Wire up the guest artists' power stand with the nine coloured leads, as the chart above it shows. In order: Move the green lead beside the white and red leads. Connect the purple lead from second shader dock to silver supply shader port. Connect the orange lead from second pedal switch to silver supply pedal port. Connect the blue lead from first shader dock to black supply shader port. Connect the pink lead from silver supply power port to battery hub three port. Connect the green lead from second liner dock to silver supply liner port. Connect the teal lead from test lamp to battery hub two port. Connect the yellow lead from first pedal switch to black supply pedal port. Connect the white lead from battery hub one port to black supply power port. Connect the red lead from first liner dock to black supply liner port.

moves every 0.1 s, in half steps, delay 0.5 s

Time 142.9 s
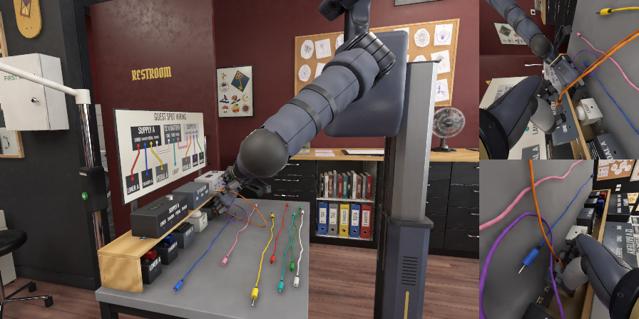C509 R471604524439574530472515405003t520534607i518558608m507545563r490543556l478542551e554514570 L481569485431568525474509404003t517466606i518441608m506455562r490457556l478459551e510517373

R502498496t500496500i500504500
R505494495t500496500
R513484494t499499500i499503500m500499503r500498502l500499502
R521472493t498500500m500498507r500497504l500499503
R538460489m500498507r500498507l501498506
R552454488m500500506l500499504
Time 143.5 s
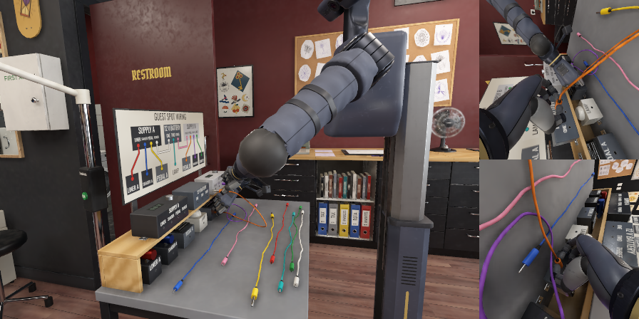C509 R471603524439573531471515406008t520530607i518562608m507545563r490543556l478542551e555514570 L480569485431568525474509404003t517466606i518441608m506455562r490457556l478459551e510517373

R568458486t499500499m500500505r500499503l500500503
R577464483r500500502l500500502
R583472484r500500502
R584476486i500499499r500500502e549494526 L501500506
R586480493l500500501 L508500529
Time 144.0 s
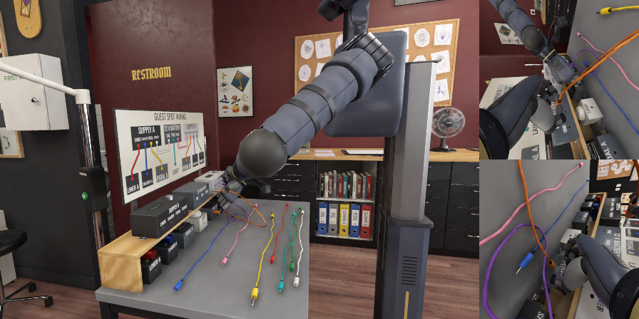C509 R480594521439573531471515406009t518530607i517564608m507543571r490540563l478540556e560511576 L480569485431568525474509404003t517466606i518441608m506455562r490457556l478459551e510517373

R580484502 L515498556
R567488527l500499501 L520498583
R552494551l501499501 L524498598
R540500569498506502500 L525498604t499496498i502507496
R533502579498512504500 L526498602t499494497i502508495e498516600
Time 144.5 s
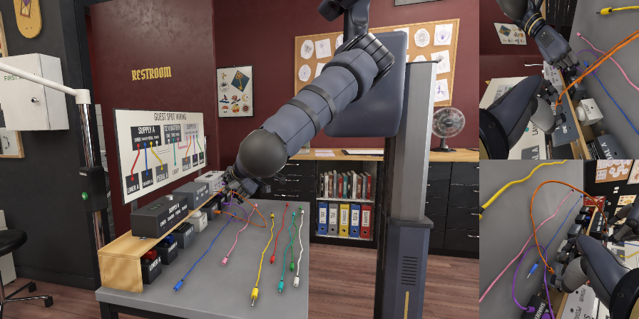C509 R500588518439573531471515406009t518530606i518564608m507543574r490540565l478540558e574509584 L481569488431568525474509404003t517466606i518441608m506455562r490457556l478459551e509518375

R530502582495520505500 L526498600t500493497i502509495
R528500582495528509500 L524496598t500492496i501510494
R528502582493532511500 L513500586t501491496i501511493
R528502582493534511500 L497502570t501489495i502512492
R528502584493534511500e542478503 L482504550t502489495
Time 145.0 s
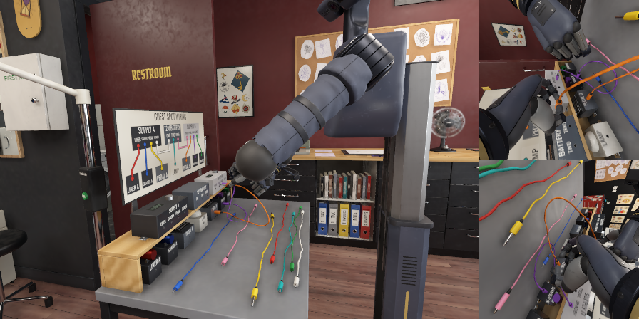C509 R514586532439573532467514407009t518530606i518564608m507543574r490540566l479539560e591503591 L487569513431568525474508404003t516466606i519442608m506455562r490457556l478459551e507525399

R526500582493534511500 L471506535
R524500582492534513500 L475508523t502490495
R527502578493534511500 L482504516t502493497i502509495
R522500563495526509500 Lt502495497i502508495
R517500544497518508500 L498500502t501497498i501506496
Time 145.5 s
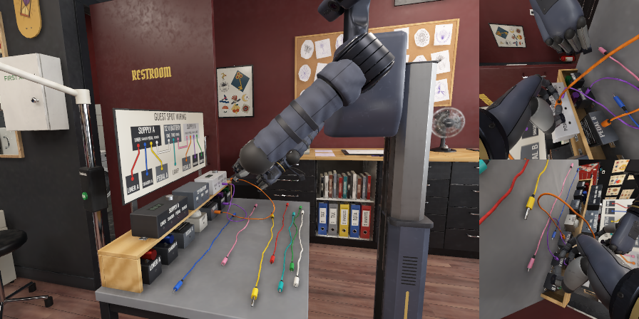C509 R522587554444570544441504419009t518530606i518564608m507543574r490540566l479539560e608498592 L489569534431568524474508404003t515466606i518441608m506455562r490457556l478459551e510525420

R507500523500510504500
R501500506500504500500
Lt500496498
hold
hold
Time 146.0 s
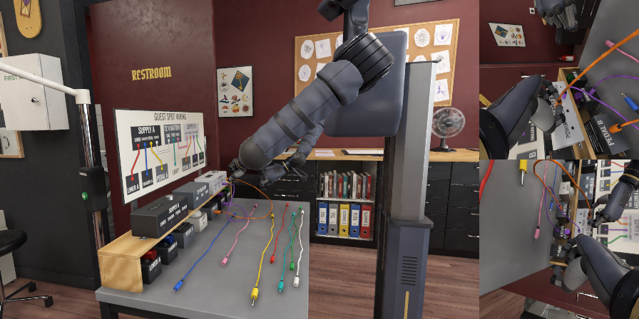C509 R528586573450568554423493437009t518530606i518564608m507543574r490540566l479539560e613493593 L485570538431568525474509404003t516466606i519441608m506455562r490457556l478459551e510524424

hold
L500508500
L498518502
R500500500 L498530504500500498500
L498536504t501494497i502508495m500500501
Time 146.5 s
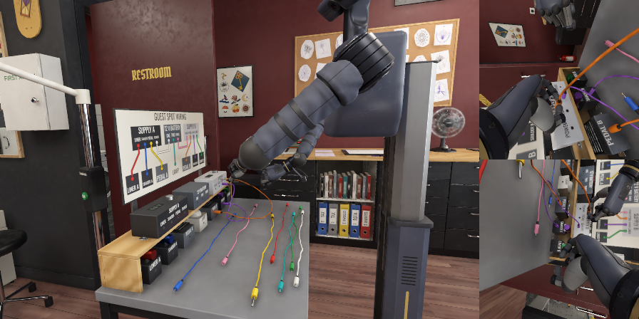C509 R528586574451568554422493438009t518530606i518564608m507543574r490540566l479539560e613493593 L484570538431568525474509404003t516466606i518441608m506455562r490457556l478459551e510524424

L496532503498500498500t501491495i502511493r499500500
L492518503t501490495
L488506502t501489495i502513493
L485502504
L485500504
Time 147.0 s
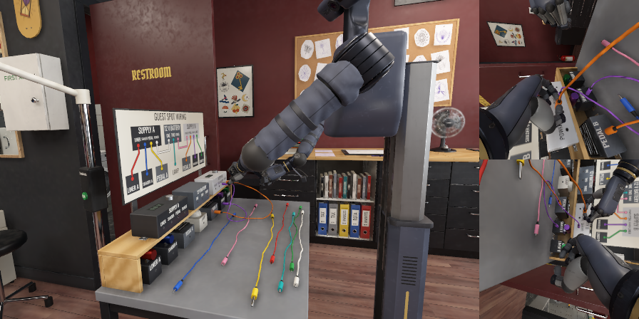C509 R528587574451568554422493438009t518530606i518564608m507543574r490540566l479539560e613493593 L484576538432569525474509404003t516466606i518441608m506455562r490457556l478459551e512526425

L490498503
hold
hold
L498500500
hold
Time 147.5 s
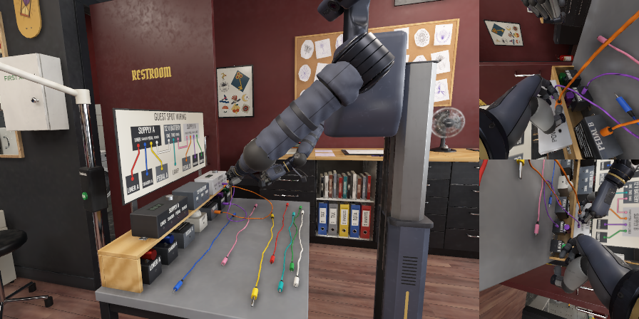C509 R528587574451568554422493438009t518530606i518564608m507543574r490540566l479539560e613493593 L481579539432569524474508404003t516466606i518442609m506455563r490457556l478459551e512525428

hold
L488500502t502489495r500499500
L477500503
L478500501t502486493i503515490
L484500500502500498500t502484491i503516489
L488500499512498498500t502482489i504518487
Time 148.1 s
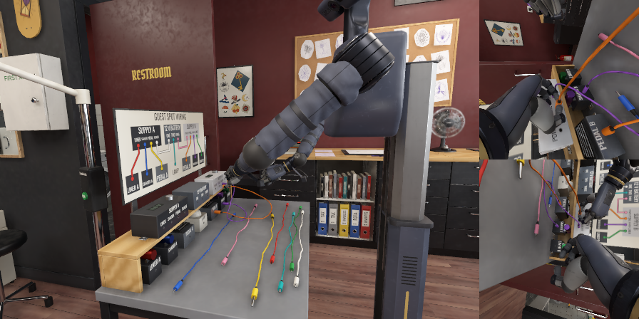C509 R528586574451568554422493438009t518530606i518564608m507543574r490540566l479539560e613493593 L480578539432569524474508404003t516466606i518442609m506455563r490457556l478459551e512525428

L488500499523498495500t502479488i504520485
L488500499527500493500t502477486i504522483
L488500499523500493500t503476485i505523483
L488500499504500499500
L488500501483500506500
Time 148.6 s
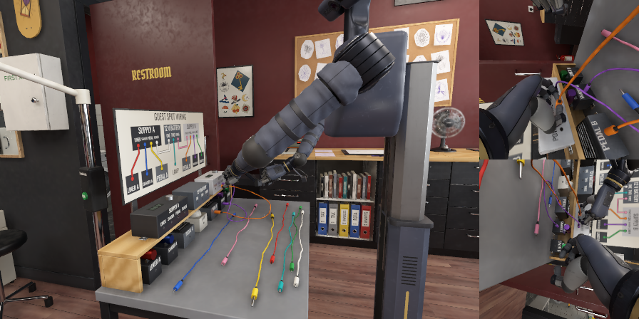C509 R528586574451568554422493438009t518530606i518564608m507543574r490540566l479539560e613493593 L478578540433569528475515404003t517466606i519442608m506455563r490457556l478459551e512525428

L488500502471500508500e458448527
L488502501471498508500e462448530
L488502499494498503500
L486500498517500496500
L486500496527500491500
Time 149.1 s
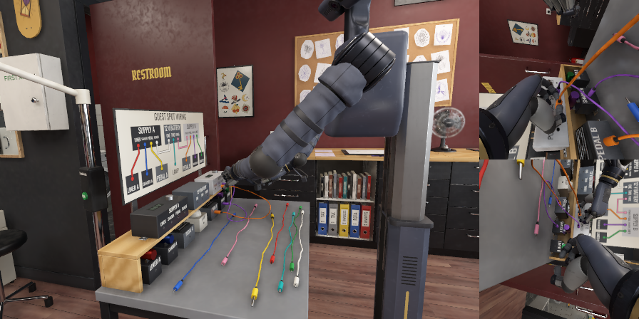C509 R528586574451568555422493438009t518530606i518564608m507543574r490540566l479539560e613493593 L478578540435568533474521406003t517466606i519442608m506455563r490457556l478459551e514528426

L486500496527500493500
L486502498506498499500
L486502500483498506500
L486500502471500508500
L486502500471500506500
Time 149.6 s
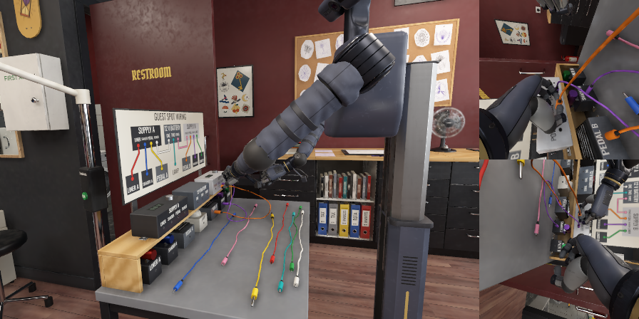C509 R528586574451568554422493438009t518530606i518564608m507543574r490540566l479539560e613493593 L478578540435568533474521406003t517466606i519442608m506455563r490457556l478459551e513527426

L484502500492498501500
L482502498517498496500
L480500498529498494500
L480502498529500492500
hold
